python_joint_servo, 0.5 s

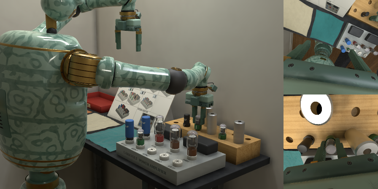R joints 86 24 -81 56 111 -105 52, 623 -222 111, 1 0 -100, 20 -98 0, 27. L joints 135 15 -99 85 164 -116 116, 443 34 414, 0 0 -100, 14 -99 0, 110. Torso joints 319. Base. Camera -570 -1339 624, 60 76 -24, 78 -62 0
right.servo_j([1.494, 0.425, -1.411, 0.971, 1.945, -1.832, 0.912])
right.gripper.move(0.027)
left.servo_j([2.361, 0.257, -1.727, 1.486, 2.865, -2.019, 2.018])
left.gripper.move(0.110)
torso.move(0.319)
base.move(0.000, 0.000, 0.000)

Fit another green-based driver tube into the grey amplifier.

right.servo_j([1.596, 0.552, -1.425, 1.226, 2.099, -1.974, 1.143])
right.gripper.move(0.019)
